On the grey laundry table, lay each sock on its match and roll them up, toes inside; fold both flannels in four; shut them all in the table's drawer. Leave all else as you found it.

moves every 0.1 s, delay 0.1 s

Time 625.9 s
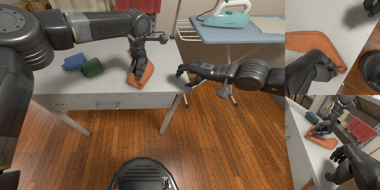C554 R545591338472592527434461564041t515519625i521574625m504575625r487575622l473577609e631535260 L494595345474578442469437429000t514461625i523448626m504449626r488453622l472451609e438530306 E500546

L502508505492500504500
L502506503
hold
L499499500500500500500
hold
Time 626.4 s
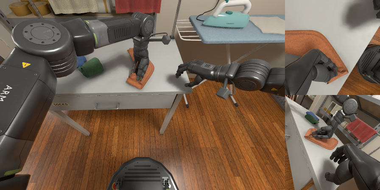C554 R545592338472592527434461564041t515519625i521574625m504575625r487575622l473577609e631535260 L495598347470569434472428436000t514461625i523448626m504449626r488453622l472451609e448536307 E500546

L499499499
hold
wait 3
L498500500
L498500501501500499500t504471487i497514494m501505497r499495500l499495501
L498499502505500498500t502495496i498496499m500491499r499487501l498487501
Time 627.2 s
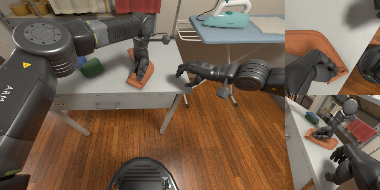C554 R545591338472592527434461564041t515519625i521574625m504575625r487575622l473577609e631535260 L495598347470569434472428436000t514461625i523448626m504449626r488453622l472451609e448536308 E500546

L500497503510500496500t501516499i499482499m500481499r499478501l500477500
L500496502513500494500t501520500i499482500m500483500r500484500
L500496501514500493500t501519500i500484499m500487500r501492499
L499496500513500493500t500507500i500494499m500495500r501494499l501495499e476486496
L500496500513500494500
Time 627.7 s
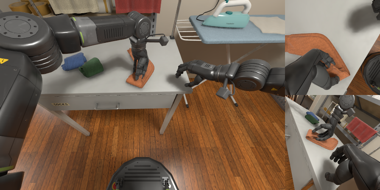C554 R545591338472592527434461564041t515519625i521574625m504575625r487575622l473577609e631535260 L496598349476582448467443425036t515479624i521428625m504428625r487432622l472427610e439532307 E500546

L500498500513500494500
L500498499514500494500
L499498500514500493500
L499498499514500493500
L498498499513500494500
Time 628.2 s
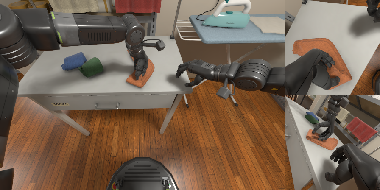C554 R545591338472592527434461564041t515519625i521574625m504575625r487575622l473577609e631535260 L496598350485593468462464415037t515479624i521427625m504427625r487427622l472425609e429526304 E500546

L499495498513500494500
L498492498513500494500
L498491496514500494500
L497491495514500494500e485490492
L497491495513500493500e485491492
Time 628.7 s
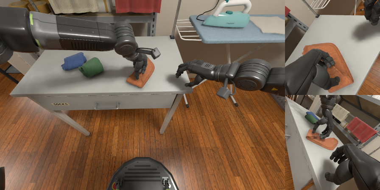C554 R545591338472592527434461564041t515519625i521574625m504575625r487575622l473577609e631535260 L496595350494599490460488409037t515479624i521427625m504427625r487427622l472425609e420523301 E500546

L497490495513500493500
L497491495512500494500
L498494495508500496500
L498496498504500498500
L499498499
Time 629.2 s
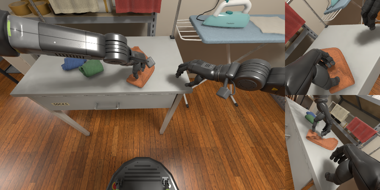C554 R545591338472592527434461564041t515519625i521574625m504575625r487575622l473577609e631535260 L496592349503600508460508409037t515479624i521427625m504427625r487427622l472425609e413520297 E500546

hold
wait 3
R499499498 L499499498
R499499496 L499499497 B502500500
R499499494 L499499494 B505500500
R499499492 L499499492 B508500500
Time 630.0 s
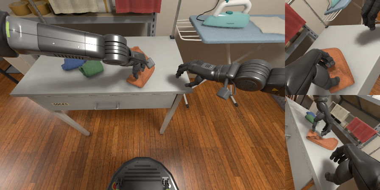C554 R545591337472592527434461564041t515519625i521574625m504575625r487575622l473577609e631535260 L496592349503600508460509409037t515479624i521427625m504427625r487427622l472425609e413521297 E500546

R499499490 L499500491 B509500500
R499499488 L499499488 B511500500
R499498485 L499498485 B513500500
R499499483 L499498483 B515500500
R499500483 L500500483 B516500500
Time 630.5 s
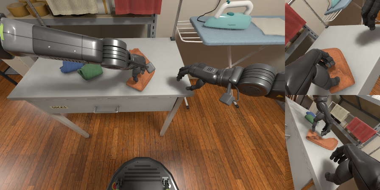C554 R545591332472592527434461564041t515519625i521574625m504575625r487575622l473577609e633538255 L496592343503600508460509409037t515479624i521427625m504427625r487427622l472425609e411520296 E500546

R499499482 L500500482e499496498 B516500500
R499499481 L500499482 B516500500
R499498481 L499498482 B516500500
R499499482 L499499481 B516500500
R499499484 L499500483 B515500500
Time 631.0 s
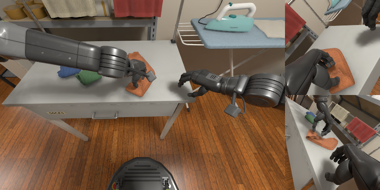C554 R546591324472592527434461564041t515519625i521574625m504575625r487575622l473577609e636541249 L496592335503600508460509409037t515479624i521427625m504427625r487427622l472425609e410519295 E500546

R499499485 L499499484 B514500500
R499499486 L499499486 B513500500
R499499488 L499498488 B511500500
R499499490 L499499490 B509500500
R499499492 L499499493 B506500500
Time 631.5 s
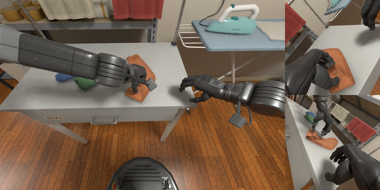C554 R546591318472592527434461564041t515519625i521574625m504575625r487575622l473577609e637544243 L496592329503600508460509409037t515479624i521427625m504427625r487427622l472425609e410519294 E500546

L499499495 B504500500
R499499497 L499499497
hold
hold
hold
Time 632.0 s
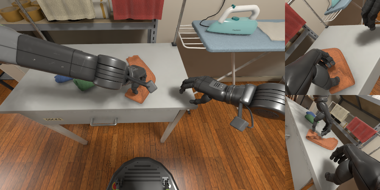C554 R546592316472592527434461564041t515519625i521574625m504575625r487575622l473577609e637545242 L496592327503600508460509409037t515479624i521427625m504427625r487427622l472425609e409519295 E500546

hold
L497499496501500499500
L494499491502501499500
L491499488503501498500
L490499487504501498500
L490500487504501498500
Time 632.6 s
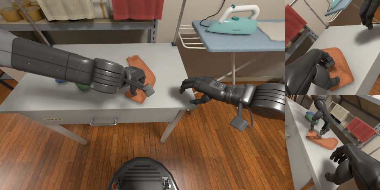C554 R546592316472592527434461564041t515519625i521574625m504575625r487575622l473577609e637545242 L495592325505599510459511410037t515479624i521427625m504427625r487427622l472425609e407520294 E500546

L492500487504502498500
L493501490504502498500
L495501493504501498500
L497502496
L499504498501500499500
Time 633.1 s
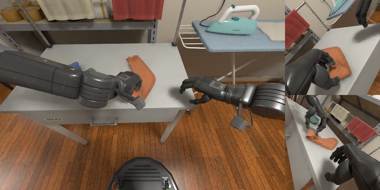C554 R546592316472592527434461564041t515519625i521574625m504575625r487575622l473577609e638545242 L492593321508598517457519412037t515479624i521427625m504427625r487427622l472425609e402523292 E500546

L499508499
L499512499e502508504
Re500500500 L499513500e503507504
L500513501
L501511502
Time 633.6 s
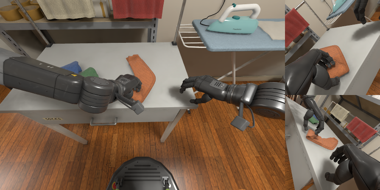C554 R546591316472592527434461564041t515519625i521574625m504575625r487575622l473577609e638545242 L491596320509598518457520412037t515479624i521427625m504427625r487427622l472425609e402526293 E500546

L500512500
L500507500
hold
hold
hold
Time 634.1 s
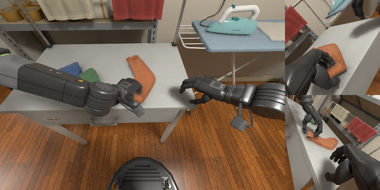C554 R546592316472592527434461564041t515519625i521574625m504575625r487575622l473577609e638545242 L492601321509598518458520412037t515479624i521427625m504427625r487427622l472425609e403530295 E500546

L499499500t500495500i500503500m500504500r500505500l500505500
L499499501
L500499502t500495500m500504500r500505500l500505500
L500499502t500496500i500503500m500504500r500505500l500505500
L501498501t500496500m500504500r500505500l500505500
L500498501t500496500i500503500m500504500r500505500l500505500
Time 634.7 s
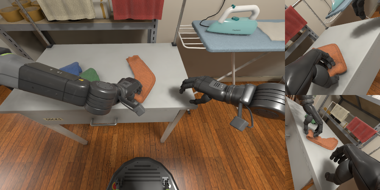C554 R546592316472592527434461564041t515519625i521574625m504575625r487575622l473577609e638545242 L492601322509598518458520412026t515473624i521431625m504432625r487434622l472432609e403530295 E500546

L500498501t500496500i500503500m500504500r500505500l500505500
L500499501t500496500m500504500r500505500l500505500
L500499501t500496500i500503500m500504500r500505500l500505500
L501499501t500496500m500504500r500505500l500505500
Lt500496500i500503501m500505500r500506500l501505500
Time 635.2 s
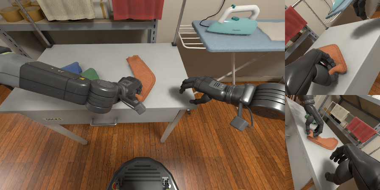C554 R546592316472592527434461564041t515519625i521574625m504575625r487575622l473577609e638545242 L493601323509598518457520412016t515467624i521435625m504438625r487442622l472440609e403530295 E500546

L500498501t500496500i500503501m500505500r500506500l501505500
L500498501t500495500i500504500m500505500r500506500l500505500
L500498502t500495500i500506500m500505500r500506500l500505500
L501499502t500494500i500506500m500506500l500505500
Lt500493499i500506499m500507499
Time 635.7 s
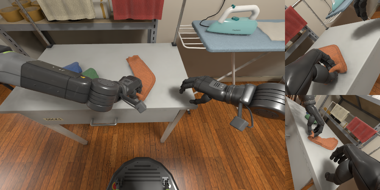C554 R546592316472592527434461564041t515519625i521574625m504575625r487575622l473577609e638545242 L493601324509598518458520412006t515463625i521440626m504444626r487450622l472448609e404529295 E500546

Lt500494499i500508499m500507499
Lt500496498m500508498
Li500508499m500503498
Li500508498
Lt501486496m501506497
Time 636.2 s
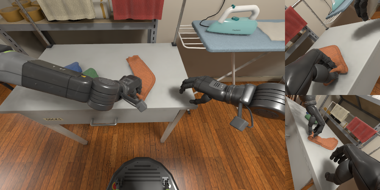C554 R546592316472592527434461564041t515519625i521574625m504575625r487575622l473577609e637545242 L493600324509598518458520412004t515466626i521446627m503448627r487453622l472451609e404529295 E500546

Lt502473490i498512494m501510496
Lt504461482i497518491m501513494
Lt505459480i498520490m502513493
hold
hold
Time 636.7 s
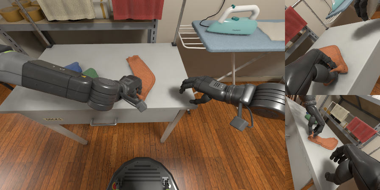C554 R546592316472592527434461564041t515519625i521574625m504575625r487575622l473577609e637545242 L493601324509598518458520412001t516463625i522446626m503448627r487453622l472451609e404529295 E500546

hold
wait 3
L499498500498500501500
L500497500496500502500
L500496501494500503500
L500495501494500503500e507485499
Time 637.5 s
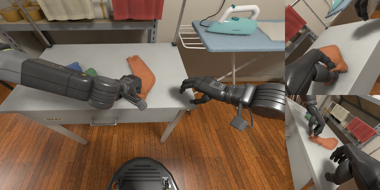C554 R546592316472592527434461564041t515519625i521574625m504575625r487575622l473577609e638545242 L493600324508598516457517411001t517463625i520446626m508448627r487453622l472451609e405528295 E500546

L500494501493500504500
L500494501492500504500
L500495501491499504500
L500494502491499504500
L501493502490499505500
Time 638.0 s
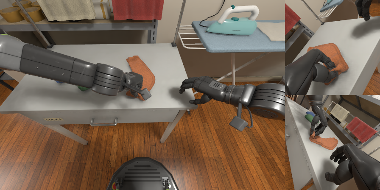C554 R546592316472592527434461564041t515519625i521574625m504575625r487575622l473577609e637545242 L493599325502600503457503410001t517463625i520446626m508448627r487453622l472451609e408522295 E500546

L501494502490500505500
L501494503489500505500
L501495503489500505500
L501494503489499505500
L501495503489499505500e515496504
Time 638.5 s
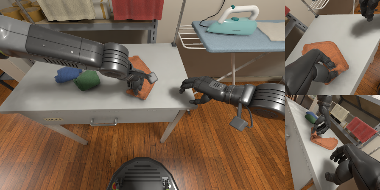C554 R546592316472592527434461564041t515519625i521574625m504575625r487575622l473577609e637545242 L494596326494599486458484411001t517463625i520446626m508448627r487453622l472451609e413517296 E500546

L501495504489498505500
L501496505488498506500
L502495506488498505500
L503496507488498505500
L503497508489498505500
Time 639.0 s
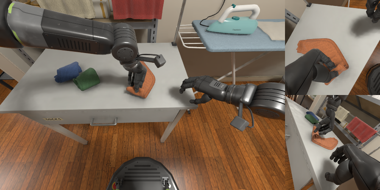C554 R546591316472592527434461564041t515519625i521574625m504575625r487575622l473577609e637545242 L495594327486593466463464415001t517463626i520446626m508448627r487453622l472451609e420517298 E500546

L503497508489498505500
L503497508489498505500
L503498508489498505500
L503499508489499505500
L503501508489498504500
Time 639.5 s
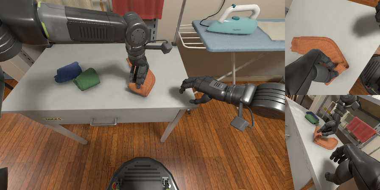C554 R546591316472592527434461564041t515519625i521574625m504575625r487575622l473577609e637545242 L496592331480584449469445422001t517463626i520447626m508448627r487453622l472451609e428520302 E500546

L503502508490498504500
L503503508490498504500
L503504508491498504500
L502505508492498503500
L502506507492498503500
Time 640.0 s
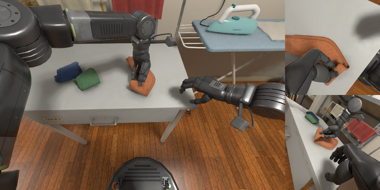C554 R546591316472592527434461564041t515519625i521574625m504575625r487575622l473577609e637545242 L498593334477572435476431432001t517463626i520447626m508448626r487453622l472451609e438527306 E500546

L501506506493498503500e521512503
L502509505493499502500e521512502
L501510505495499502500
L501508502
hold
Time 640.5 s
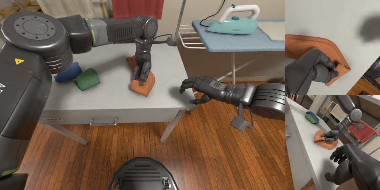C554 R546591316472592527434461564041t515519625i521574625m504575625r487575622l473577609e637545242 L499597337476563426480422441001t517463626i520447626m508448626r487453622l472451609e448533307 E500546

L499499499500500500500
hold
hold
hold
hold
L499498498506500498500
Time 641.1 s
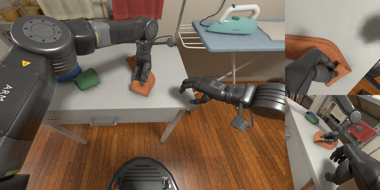C554 R546591316472592527434461564041t515519625i521574625m504575625r487575622l473577609e637545242 L499598338476562425481421441001t517463626i520447626m508448626r487453622l472451609e449534307 E500546

L498498497512500496500
L497497496516500494500
L497497495516500494500
L498497495516500494500
L499498496516500495500
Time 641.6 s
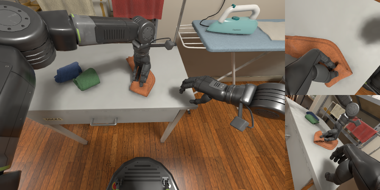C554 R546591316472592527434461564041t515519625i521574625m504575625r487575622l473577609e637545242 L499598337480577440476436427001t517463626i520447626m508448626r487453622l472451609e439528306 E500546

L498499496516499495500e481484493
L498498496515499495500e482484492
L498499497510500496500e489488494
L499499498
hold
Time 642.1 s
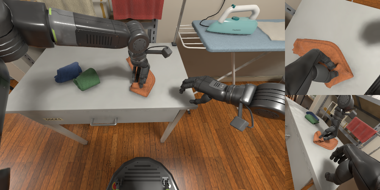C554 R546591316472592527434461564041t515519625i521574625m504575625r487575622l473577609e637545242 L499599337486590458472456415001t517463625i520446626m508448627r487453622l472451609e430521303 E500546

hold
hold
L500498500505500498500t502465483i500518492m497511494r500498500l499497500
L501498501509500497500t500485493i501500499m496499498r499489501l498490501
L502497502512500496500t499509498i502486499m497484499r499479500l499479501
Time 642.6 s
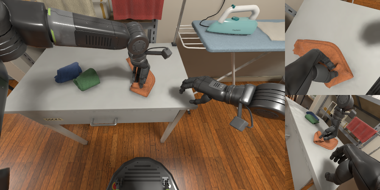C554 R546592316472592527434461564041t515519625i521574625m504575625r487575622l473577609e637545242 L499599337487591461472459413001t516463625i517446626m507448626r487451622l472450609e429520302 E500546

L501498503513500496500t500518499i503480500m499481500r500478501l500479500
L501495504513500495500t499522500i502482499m499486499r501487499l501486499
L501494504513500495500t499513501i501491500m499490500r501492499l501492499
L501493504512499496500t500504501i501498500m499495500l501495499
L500495504512499496500t500499500m500498500
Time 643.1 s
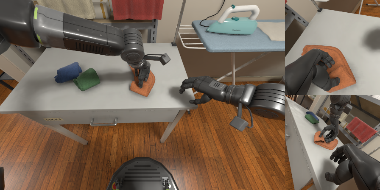C554 R546592316472592527434461564041t515519625i521574625m504575625r487575622l473577609e637545242 L500597340494598481469480407041t515482624i521425625m504427625r487427622l472425609e426517300 E500546

L500497503512500496500i500501500
L499497501513500496500
L500493500513500496500e495494496
L500489500512500496500e496494496
L500488500508500497500e496494496
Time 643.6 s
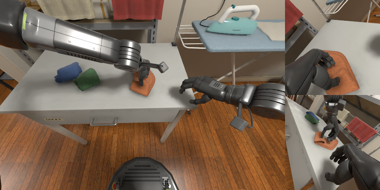C554 R546592316472592527434461564041t515519625i521574625m504575625r487575622l473577609e637545242 L501595342500600502469502405040t515480624i521426625m504426625r487426622l472423609e423514298 E500546

L499489500
L499489501
L499489500
hold
hold
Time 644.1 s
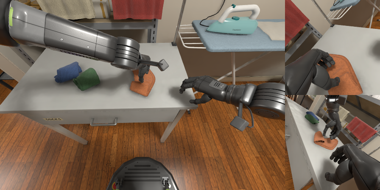C554 R546591316472592527434461564041t515519625i521574625m504575625r487575622l473577609e637545242 L501590343502600507470507405040t515480624i521426625m504426625r487426622l472423609e422512297 E500546

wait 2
L498499493501501499500
L497499486502501499500
L496498480504501498500
L495498478505501498500
L495499478506502498500e492500497
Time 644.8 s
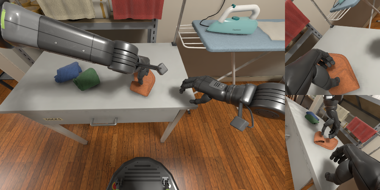C554 R546591316472592527434461564041t515519625i521574625m504575625r487575622l473577609e637545242 L501590339503600509469510406040t515480624i521426625m504426625r487426622l472423609e420511296 E500546

L495500479506502498500e493499497
L495501481506502498500
L496501484505502498500
L497501490505502498500
L499503495
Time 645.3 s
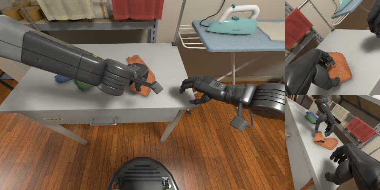C554 R546592316472592527434461564041t515519625i521574625m504575625r487575622l473577609e637545242 L499590330507598519466520408040t515480624i521426625m504426625r487426622l472423609e416512295 E500546

L499508497502501499500
L499513499
L499516500
L499518501
L500517501e506511507
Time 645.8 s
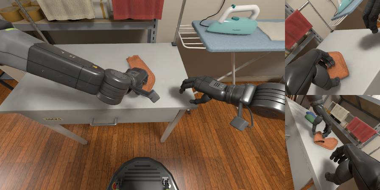C554 R546591316472592527434461564041t515519625i521574625m504575625r487575622l473577609e637545242 L499595329509597522465524409040t515480624i521426625m504426625r487426622l472423609e415517297 E500546

L500514501
L500508500
hold
hold
hold
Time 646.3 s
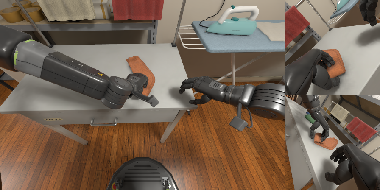C554 R546592317472592527434461564041t515519625i521574625m504575625r487575622l473577609e637545242 L499601330509597522465524409040t515480624i521426625m504426625r487425622l472423609e417521299 E500546

L500499500t500496500i500505500m500505500r500505500l500506500
L500499501
L500499502t500496500i500505500m500505500r500505500l500506500
L500499502t500496500i500505500m500505500r500505500l501506500
Li500505500m500505500r500505500
L500499501t500496500i500505500m500505500r500505500l500505500
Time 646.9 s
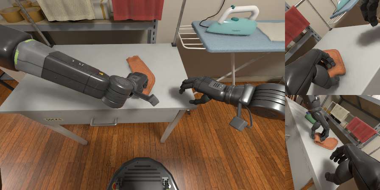C554 R546592317472592527434461564041t515519625i521574625m504575625r487575622l473577609e637545242 L500601331509597522465524409029t515476624i521432626m504432625r487432622l472431609e417521299 E500546

L500499501t500496500i500506500m500505500r500506500l500504500
L500499502t500496500i500506500m500505500r500506500l500504500
L500499501t500496500i500506500m500505500r500506500l500504500
L500499501t500496500i500506500m500505500r500506500l500504500
L500498501t500495500i500507500m500505500r500506500l500504500
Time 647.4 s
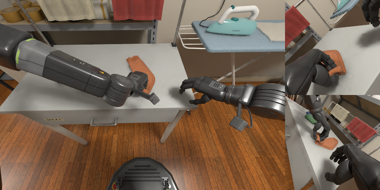C554 R546592317472592527434461564041t515519625i521574625m504575625r487575622l473577609e637545242 L500601332509597522465524409016t515471624i521440626m504439625r487440622l472438609e417521299 E500546

Lt500495500i500507500m500506500r500506499l500504500
L500499501t500494500i500508499m500506500r500507499l500504500
L500499501t500493499i500509497m500506499r500506499l500504500
L500499502t500496499m500507499r500506500l500505500
Li499503499m500507499l500505500
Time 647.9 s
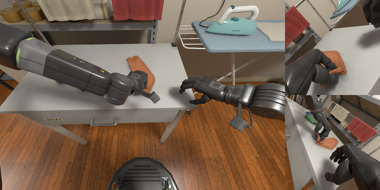C554 R546592317472592527434461564041t515519625i521574625m504575625r487575622l473577609e637545242 L500601333509597522465524409007t515469626i522448626m504446626r487449622l472445609e417521299 E500546

L500499502t500493499i499501500m500502499l500505500
Lt501480494i499508497m501504497
L500499501t503467487i498516493m501508495
Lt504460481i498521490m501511494
Li495520491
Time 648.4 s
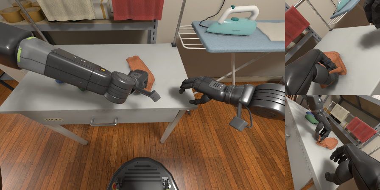C554 R546592317472592527434461564041t515519625i521574625m504575625r487575622l473577609e637545243 L501600334509597522465524409003t516467625i524449626m504448626r487452622l472451609e418521299 E500546

Lt504461481m500512494
Li497521490
Lt505460481m502513494
Li497521490
hold
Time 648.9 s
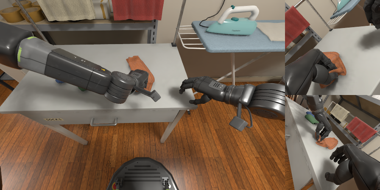C554 R546592317472592527434461564041t515519625i521574625m504575625r487575622l473577609e637545243 L501600334509597522465524409002t514466625i521450626m503448626r487452622l472451609e418521300 E500546

hold
L499498498498500501500
L499497496496499502500
L498496495494499503500
L498496494493499503500
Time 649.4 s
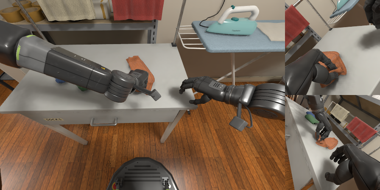C554 R546592317472592527434461564041t515519625i521574625m504575625r487575622l473577609e637545242 L501600333508598520465521409002t515466625i522450626m509448627r487452622l472451609e418520299 E500546

L498495496493500503500e504485495
L499494497492499503500
L499494499492499503500
L500493500491498503500
L500494501490498503500
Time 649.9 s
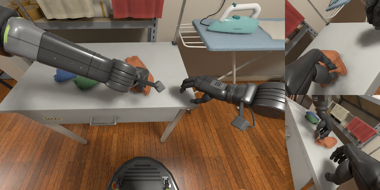C554 R546591316472592527434461564041t515519625i521574625m504575625r487575622l473577609e637545241 L500597330502600507466508406002t515466625i522450626m509448627r487452622l472451609e420512296 E500546

L500495502490498503500
L500495502490499503500
L500495502489499504500e509494500
L500495502489498504500
L500495502489497504500
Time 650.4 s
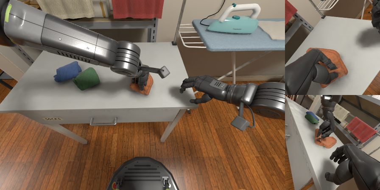C554 R546591316472592527434461564041t515519625i521574625m504575625r487575622l473577609e637545242 L500595331497599490468490406002t515466625i522450625m509448627r487452622l472451609e423510296 E500546

L500497502489497503500
L500495504489496503500
L501495505489495503500
L501496506488495503500
L501497506488495502500
